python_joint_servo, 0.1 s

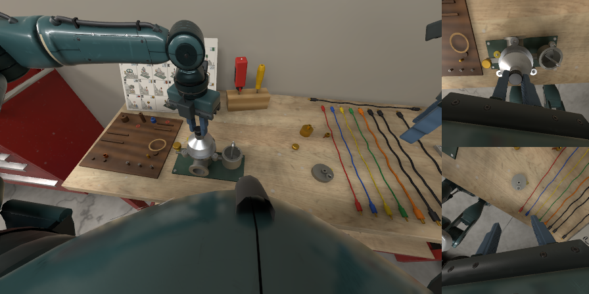R joints 123 71 -102 116 -72 103 0, 366 -319 1099, -1 0 -100, 72 -69 0, 58. L joints 100 37 -97 113 96 -87 -121, 402 117 989, 1 1 -100, -28 -96 -1, 25. Torso joints 398. Base. Head 8 53. Camera 103 11 1318, 60 9 -80, 15 -99 0
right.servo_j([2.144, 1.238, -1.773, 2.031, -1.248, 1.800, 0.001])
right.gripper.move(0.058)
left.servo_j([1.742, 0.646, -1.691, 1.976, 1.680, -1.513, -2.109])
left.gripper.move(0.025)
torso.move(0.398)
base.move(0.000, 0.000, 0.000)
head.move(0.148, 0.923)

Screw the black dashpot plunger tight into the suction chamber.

right.servo_j([2.144, 1.237, -1.773, 2.031, -1.247, 1.800, 0.002])
left.servo_j([1.738, 0.638, -1.686, 1.968, 1.677, -1.530, -2.571])
left.gripper.move(0.017)
